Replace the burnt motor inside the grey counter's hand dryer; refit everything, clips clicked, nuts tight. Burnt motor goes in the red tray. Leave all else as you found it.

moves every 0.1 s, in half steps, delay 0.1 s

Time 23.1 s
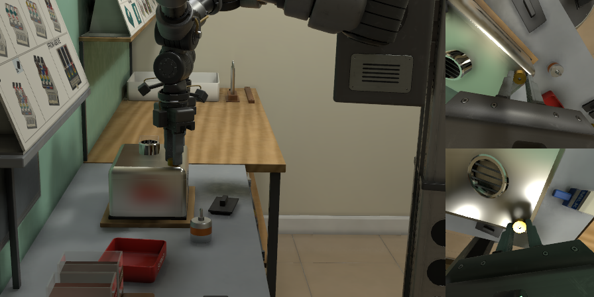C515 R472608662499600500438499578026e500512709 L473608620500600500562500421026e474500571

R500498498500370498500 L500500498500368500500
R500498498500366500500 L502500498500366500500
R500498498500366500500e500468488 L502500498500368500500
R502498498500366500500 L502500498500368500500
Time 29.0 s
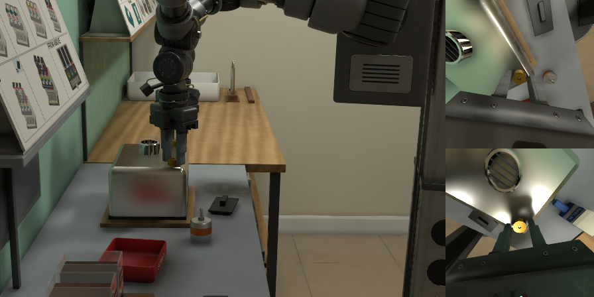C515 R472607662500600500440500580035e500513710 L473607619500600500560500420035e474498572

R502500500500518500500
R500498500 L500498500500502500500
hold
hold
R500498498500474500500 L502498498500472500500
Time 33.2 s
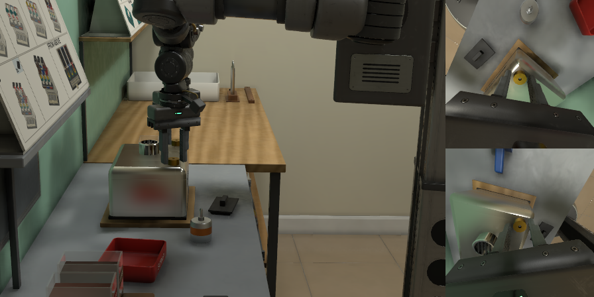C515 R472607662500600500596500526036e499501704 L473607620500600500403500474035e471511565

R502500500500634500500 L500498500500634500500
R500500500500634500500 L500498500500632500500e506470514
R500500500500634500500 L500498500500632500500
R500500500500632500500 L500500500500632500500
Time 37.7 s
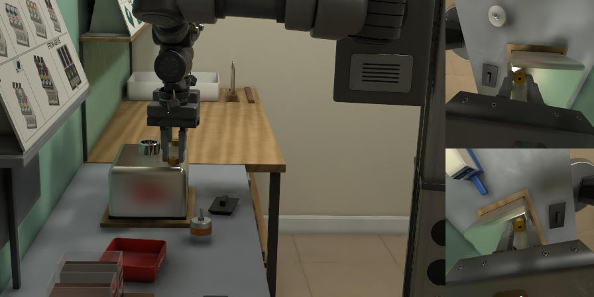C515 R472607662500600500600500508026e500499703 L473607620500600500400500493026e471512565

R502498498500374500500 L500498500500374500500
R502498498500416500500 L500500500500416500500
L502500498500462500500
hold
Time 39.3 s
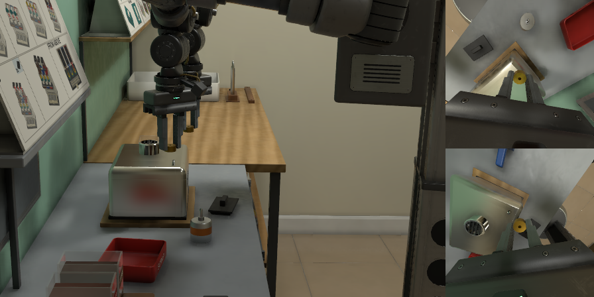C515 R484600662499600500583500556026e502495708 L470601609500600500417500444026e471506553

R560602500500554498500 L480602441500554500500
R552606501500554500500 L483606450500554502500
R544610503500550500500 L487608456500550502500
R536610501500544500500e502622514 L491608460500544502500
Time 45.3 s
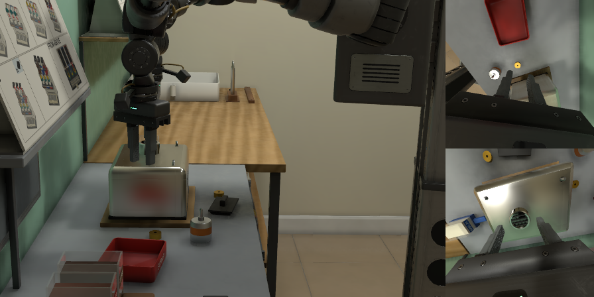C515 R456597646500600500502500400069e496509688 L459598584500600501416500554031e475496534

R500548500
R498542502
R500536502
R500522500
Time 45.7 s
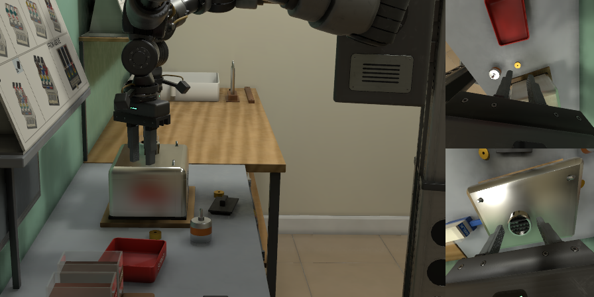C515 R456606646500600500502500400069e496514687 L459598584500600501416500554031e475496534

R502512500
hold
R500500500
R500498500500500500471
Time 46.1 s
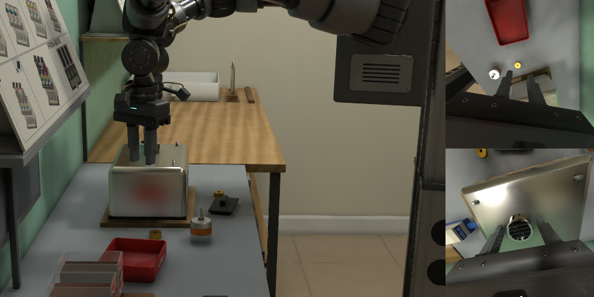C515 R457608646500600500502500400069e496516687 L459598584500600501416500554031e475496534

hold
hold
R500500500
hold
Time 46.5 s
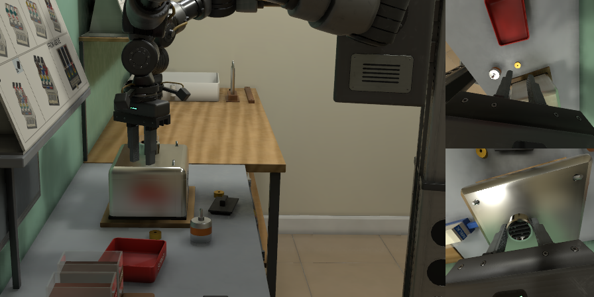C515 R456608646500600500503500400050e496516687 L459598584500600501416500554031e475496534

hold
R500498500
R500486500
R500470500
R500438500
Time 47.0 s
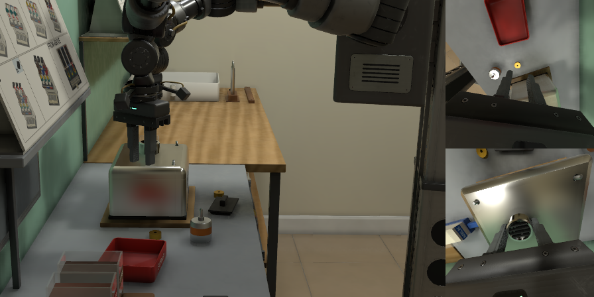C515 R456606646500600500502500400050e496514687 L459598585500600501416500554031e475496534

R500410500e506428504
R500382500e512402502
R502374500e518392499
R502374500e524396497
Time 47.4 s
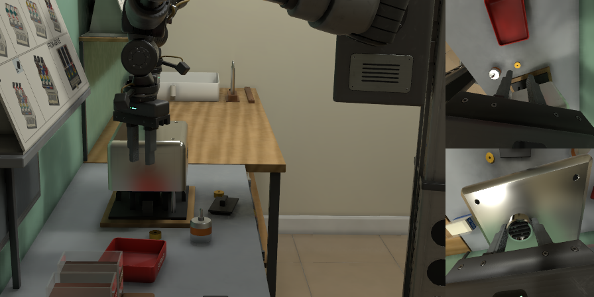C515 R456587646500600500503500400050e498498687 L459598585500600501416500554031e475496534

R504378508e526406503
R517402539e531416537
R530430573e534430575
R543464605e535452605
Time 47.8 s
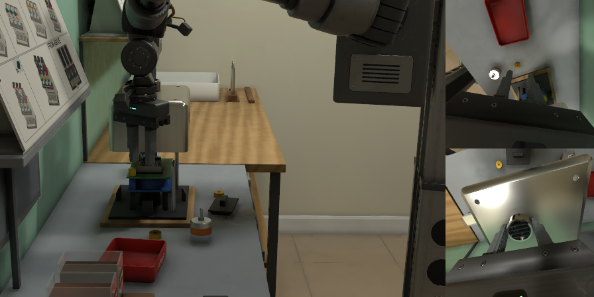C515 R459568652500600501503501400050e503482693 L459598584500600501416500554031e475496534

R547486615e535474613
R549500617e539486615
R547504613e541494609
R547504611e547498605
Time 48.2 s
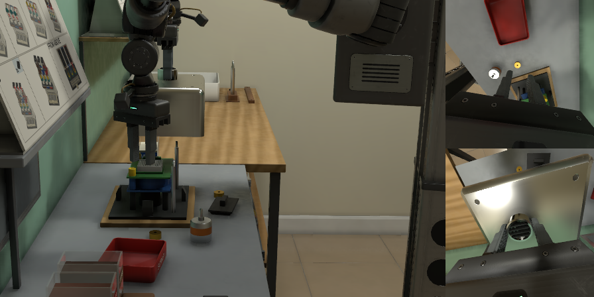C515 R468567674500600500503500400050e511478715 L459598585500600501416500554031e475496534

R547506609e549502599
R547514609e551508596
R545526607
R541552595
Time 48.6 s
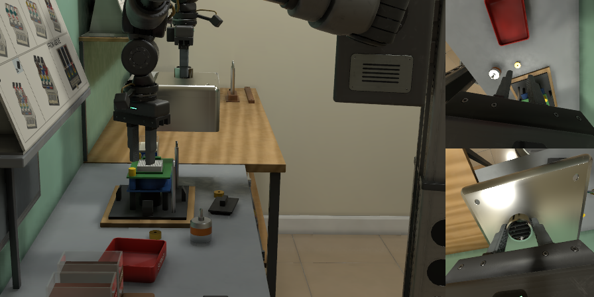C515 R477571696500600500503500400050e521480734 L459597585500600501416500554031e475496534

R534574577
R524596559
R519606545
R513614530
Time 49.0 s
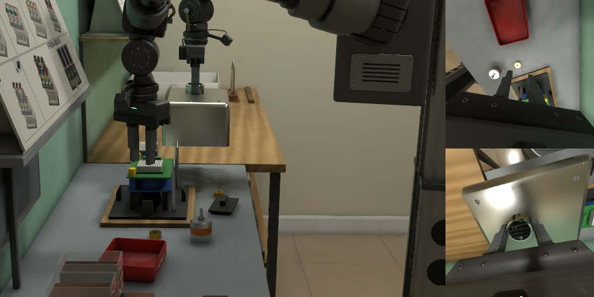C515 R482588708500600500503500400050e524492745 L459598585500600501416500554031e475496534

R509612518
R508600508
R504582502
R500554498
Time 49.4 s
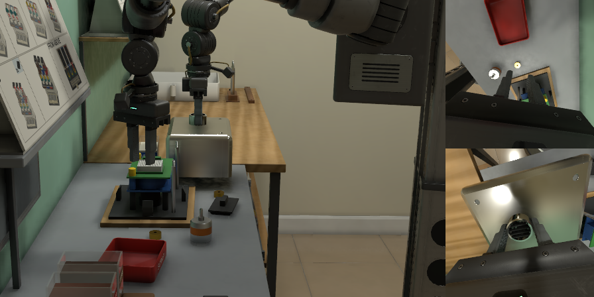C515 R484609711500600500503500400050e521506746 L459598585500600501416500554031e475496534

R500532498
R500512498
hold
hold
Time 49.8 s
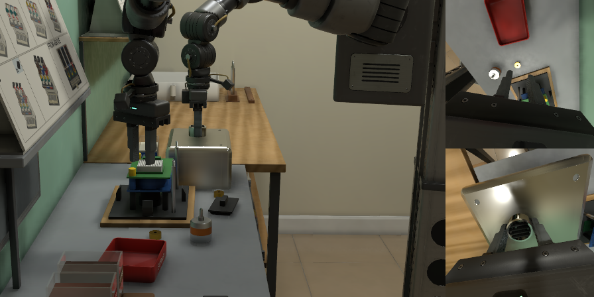C515 R483613711500600500502500400050e520509746 L459598585500600501416500554031e475496534

hold
R500496500
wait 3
R500498498500500500521
R502500498 L500500502
R502482498 L493506524
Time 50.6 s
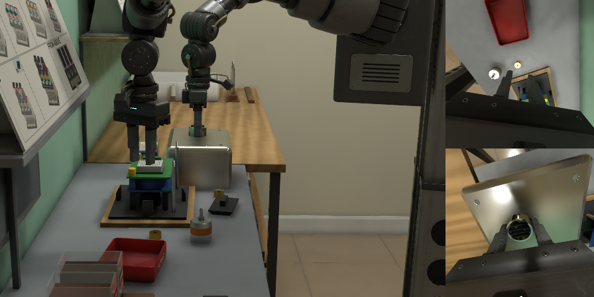C515 R483613711500600500503500400050e520509746 L459598585500600501416500554031e475496534

R502460498500502500509 L486512554
R492430492500508500500 L478520585
R485420480500516500479 L471522605
R467444451500528500500 L469526615
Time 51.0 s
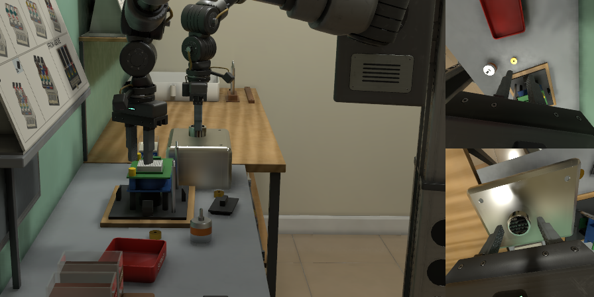C515 R483604710500600500499500400058e521502745 L456600596500600500416500554031e472500548

R452480423500540498486 L469526613e496528622
R443510404500550498500 L473526603
R437518400500554500494 L475520587
R439518402500556500500e441526406 L484514562
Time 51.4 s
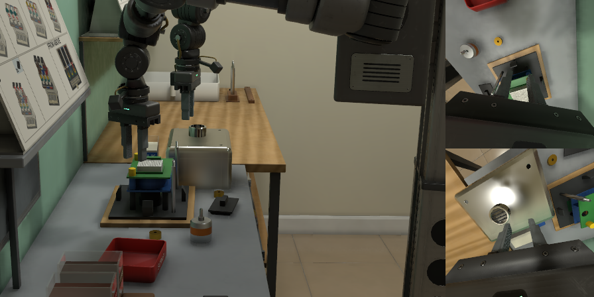C515 R474600695500600500472500404031e511504732 L450605617501600500416500554031e473506570

R441514404500554500500e447522402 L491506534
R443512404500552502500
R445514404500546502500
R452512423500532502500
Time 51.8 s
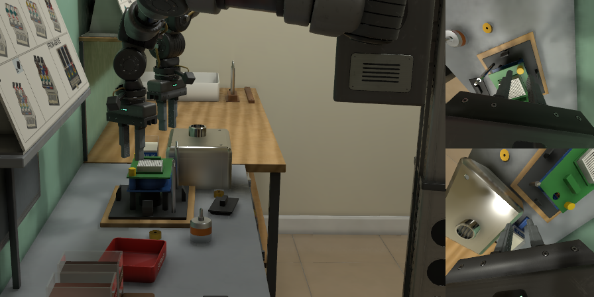C515 R462603677500600500439500420030e501509713 L449607623500600500416500554031e473507575

R466510445500520500500
R481504471
hold
hold
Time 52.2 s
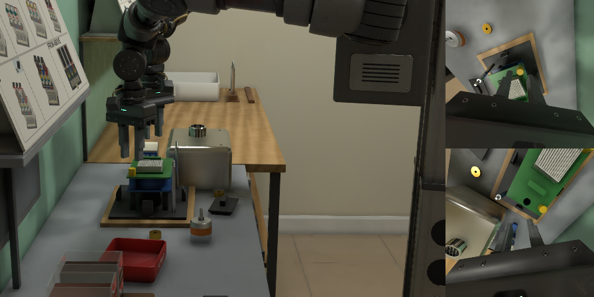C515 R456605667500600500430500429030e498512704 L449607623500600501416500554031e473507574

hold
L500500500
L500508500
L500524502498502500500
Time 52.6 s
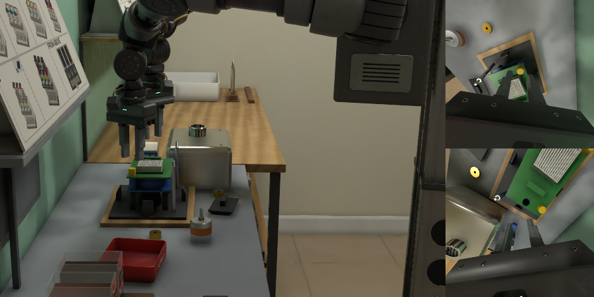C515 R456605667500600500430500429030e498512704 L449607623500600501416500554031e473507574

L500538502
L500540502
L500534500
L500524498
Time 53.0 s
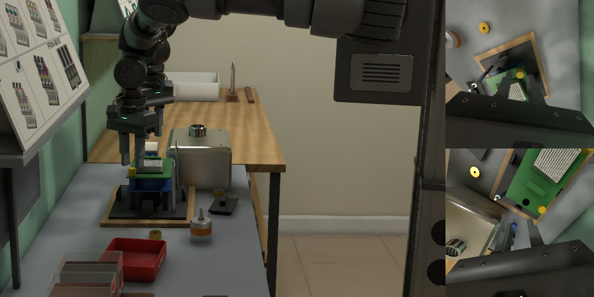C515 R456605667500600500430500429030e498512704 L449613624500600500416500555031e473513577

L500516498
hold
hold
hold
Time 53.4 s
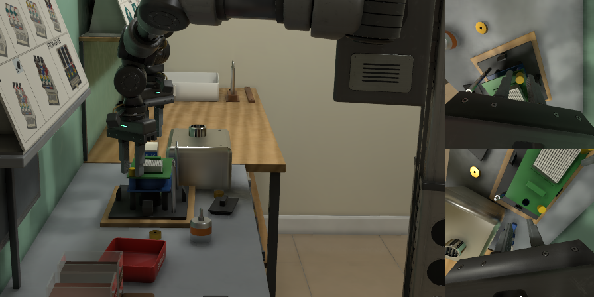C515 R456605667500600500430500429030e498512704 L449616624500600500416500555031e473514577

L500498500500500500477
hold
hold
hold
hold
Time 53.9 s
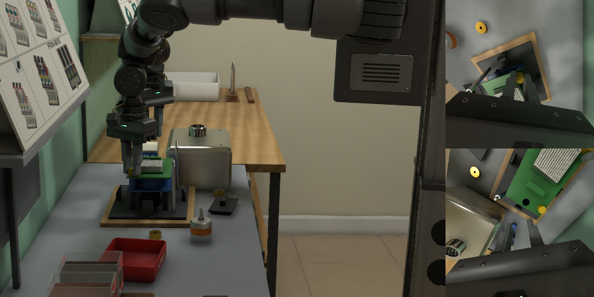C515 R456605667500600500430500429030e498512704 L448616624500600500416500555016e473514577

hold
L500494500
L502482500
L502456498
L502426494500498500500
L503440474
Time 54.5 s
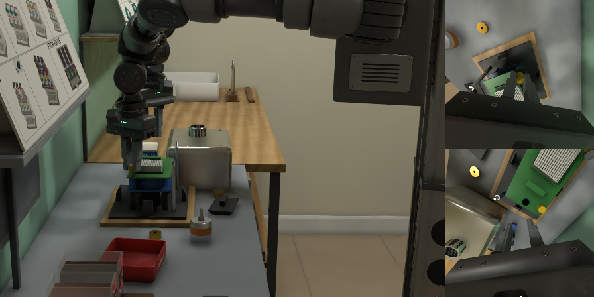C515 R455605667500600500430500429030e498512704 L449611623500600500416500554016e473509575

L506490442500498500500e492482442
L509542412500496498500e488510424
L511568398
L511572400500494500500
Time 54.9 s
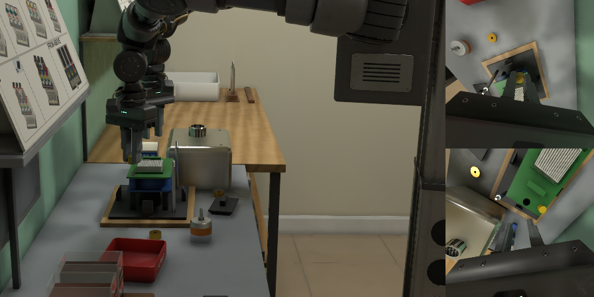C515 R456605667500600500430500429030e498512704 L450610612500600500415500553016e471509562

L513574400
L511578406500494500500
L511582410e504568422
L506586426500496500500
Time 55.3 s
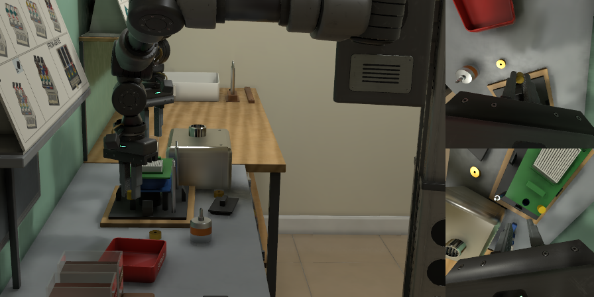C515 R456605667500600500430500429030e498512704 L452625593500600500413500550016e471519547

L503582450e509578460
L503568474e509564482
L502546492
L500524498
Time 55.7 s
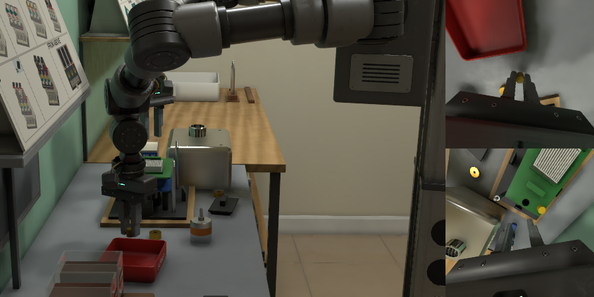C515 R456605667500600500430500429030e498512704 L452640584501600500413501549016e472531541

L500510502
R500500500
hold
hold
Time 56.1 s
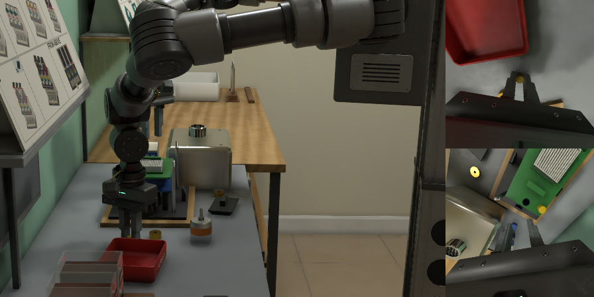C515 R456605667500600500430500429030e498512704 L452642584500600500413500549016e472532542

L502502500500498500514
hold
hold
hold
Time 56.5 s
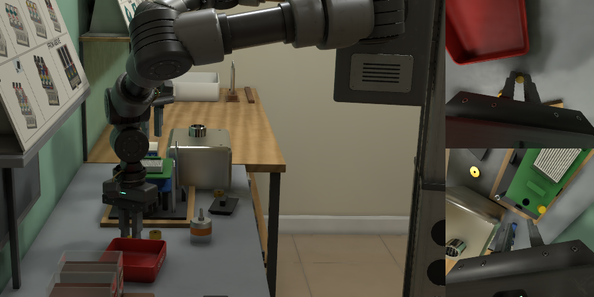C515 R456605667500600500430500429030e498512704 L453642584500600500412500548030e473532542

hold
hold
R494500490500504500500 L500486500
R481504469500510500500 L500466500
R469506453500518500500 L500440510500508500500
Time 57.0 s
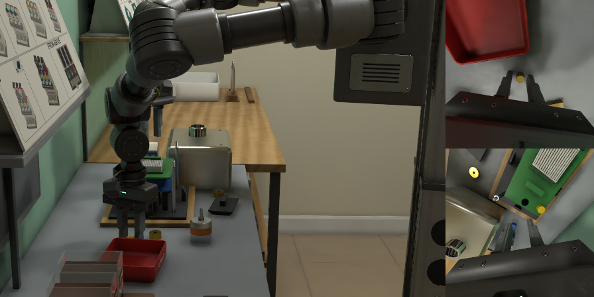C515 R454605665500600500428500431030e497512701 L453639584500600500412500548030e472531541

R466508443500520500500 L501418528500520500500
R471506453500518500500 L503410552500534500497
R483506471 L506412574500544500500
R490502490500504502500 L508426578500542498500
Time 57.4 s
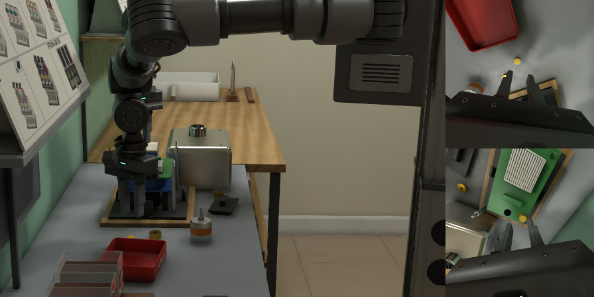C515 R448607656501600500421500439030e496516688 L453623592500600500423500564030e471519545

L506442568500532500500
L503466540500516500500e499470534
L501484518
L500496502500502500500
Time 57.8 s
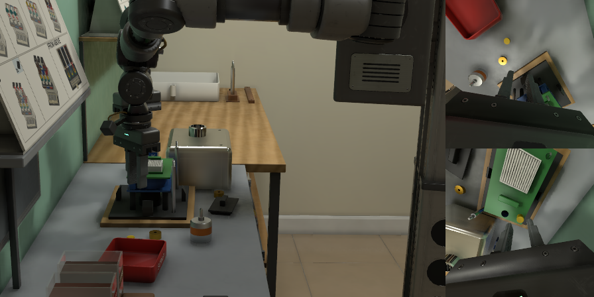C515 R448607656500600500421500439030e496516688 L454615602500600500434500575027e471513552

hold
hold
R500516500 L502500502
R500532500
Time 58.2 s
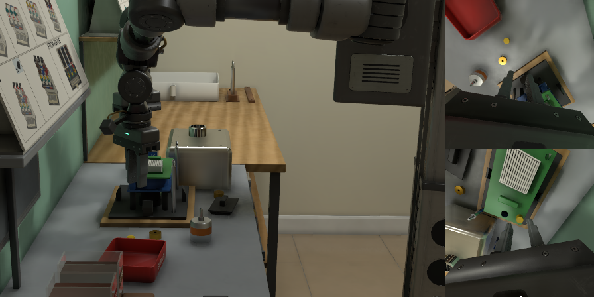C515 R448607656500600500420500439030e496516688 L454615602500600500434500575027e471513553

R500542498
R500536500
R500528498
R500520500
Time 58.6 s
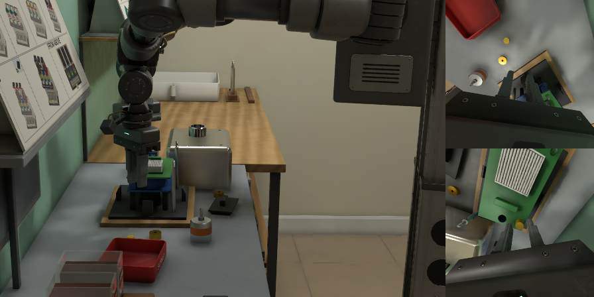C515 R448615655500600500421500439030e496521686 L454615602500600500434500575027e471513553

hold
hold
hold
R500500500500500500478
hold
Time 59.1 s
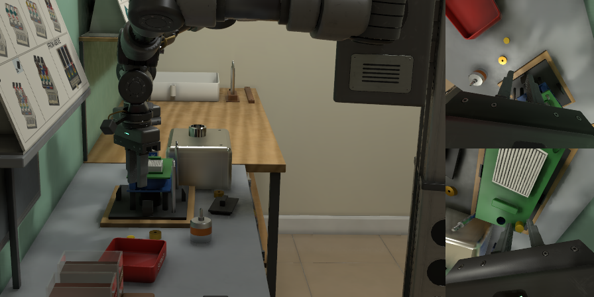C515 R448616655500600500421500439030e496522686 L454615602500600500434500575027e471513553

hold
hold
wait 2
R500492500
R500480500
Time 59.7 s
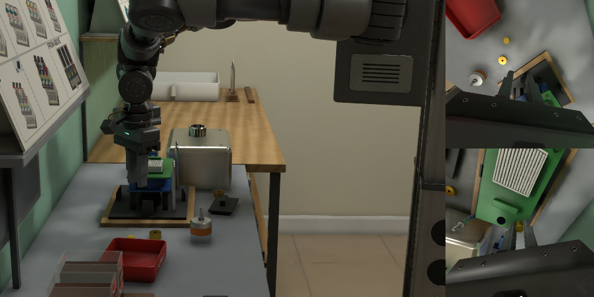C515 R448616655500600500421500439016e496522686 L454615602500600500434500575027e471513553

R502454498500502500500
R506428496500506500500
R527430483500512500500
R559462458500518500500e501460522
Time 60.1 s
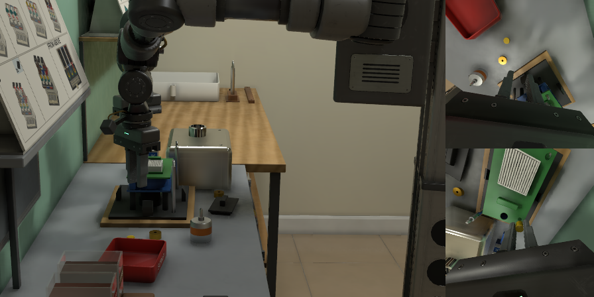C515 R449605654499600500418499442016e496515689 L454615602500600500434500575027e471513553

R590496439500522498500e502478512
R602506427500526498500e500484500
R600512427500528498500e498494488
R596526429500530498500e497510476
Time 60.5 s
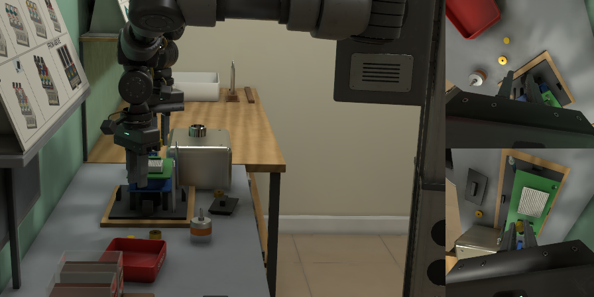C515 R467604641499600500410499457016e496511690 L454615602500600500434500575027e471513553

R594546433500532498500
R590558437500532500500
R584564438498532500500
R584570440498530500500
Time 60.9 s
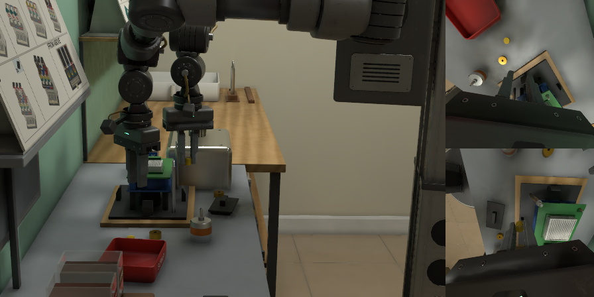C515 R484615629499600500403500477016e495520683 L454615602500600500434500575027e471513553

R578576444500528498500
R571584450500524500500
R555590462500520500500
R535588475500516500500
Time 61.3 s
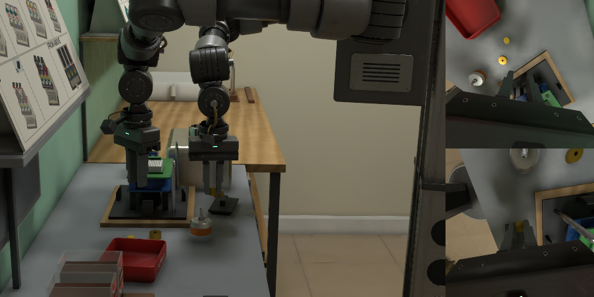C515 R498631619500600500400500493016e498536673 L454615602500600500434500575027e471513553

R514572490500510500500
R504550498
R500526500
hold
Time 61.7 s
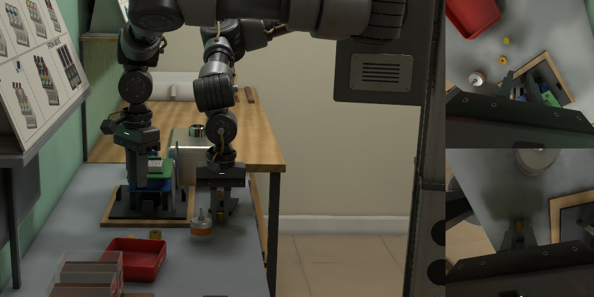C515 R500642617500600500400500498016e500544671 L454615602500600500434500575027e471513553

R500502500
hold
hold
R500500500500500500514
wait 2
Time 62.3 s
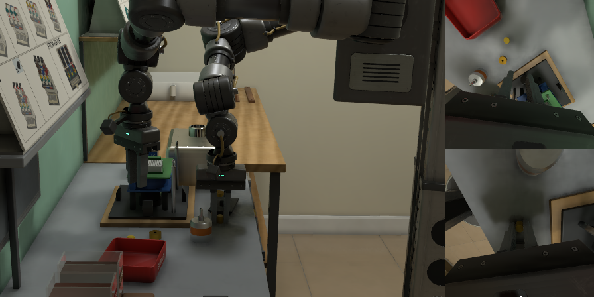C515 R500642617500600500400500498026e500544671 L454615602500600500434500575027e471513553

hold
R502486500 L500494506500502500500
R502464500 L502488516500504500500
R500438506500478500500 L503478534500510500500
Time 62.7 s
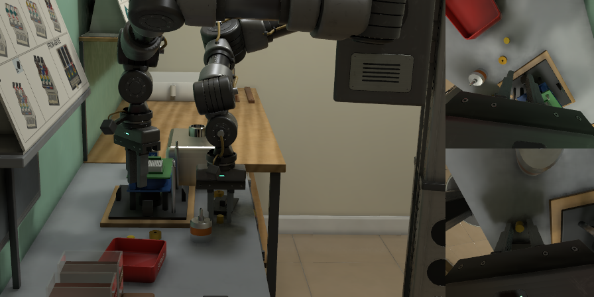C515 R500640617500600500400500498030e499543671 L454615602500600500435500576027e471512554

R500422514500442500500 L505472548500518500500
R501424530500408500500 L504468562500526500500
R503442546500392500500 L506470570500530500500
R502458558500384500497 L506474576500536500497
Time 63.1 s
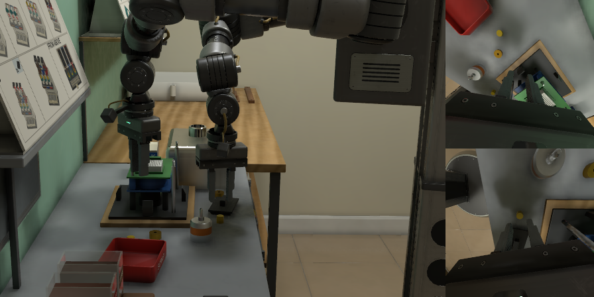C515 R500627621500600500410500457030e496530677 L455609612500600500445500583027e471509563

R502466558500384500500e493440544 L506480578500538500500
R502468554500386498500 L506488576500538500500
R503468550500384500500 L506492576500538500500
R503468550500384500500 L506498576500538500500
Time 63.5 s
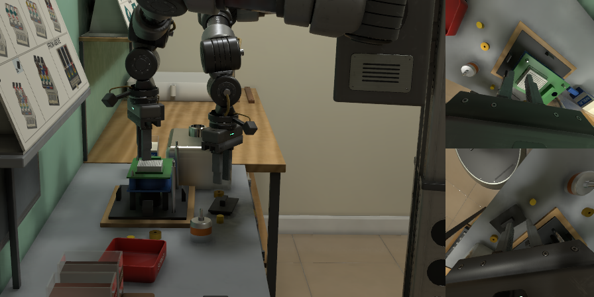C515 R500620632500600500466500406027e495519685 L456606627500600500467500595024e474507577

R503470548500384500500 L506502578500536500500
R503470550500382500500e505444536 L506504576500532500500
R503470548500384500500e507446534 L504504566502526500500
R503468546500386500500 L505502552502518500500
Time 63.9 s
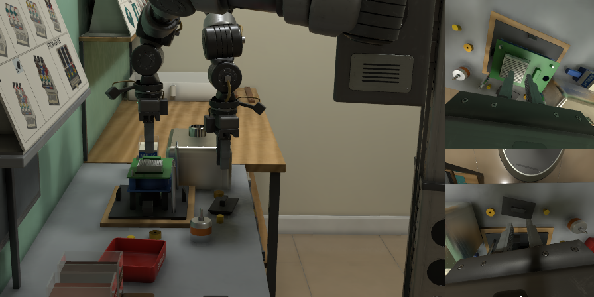C515 R501614641500600499542499409027e496508693 L457606642501600499490501600024e479508592

R503468546502384500500 L503502534500510502500
R503466550502384500500 L501500520500506502500
R502466554500384500500 L502502512
R502464558500384500500e520450553 L500502508
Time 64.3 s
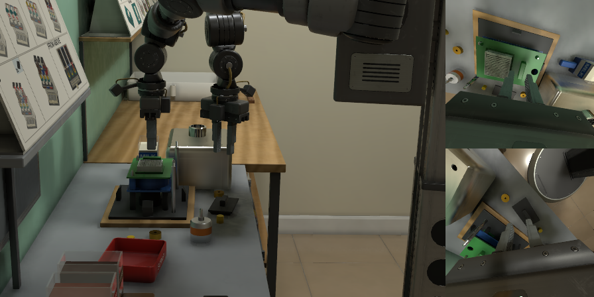C515 R502608651500600500594500465027e499500701 L458607648500600500498500600024e481509597

R502460562500384500500e526446555 L500500504
R502460562500396500500e528450555
R502464556500416500500
R503474540500446500500
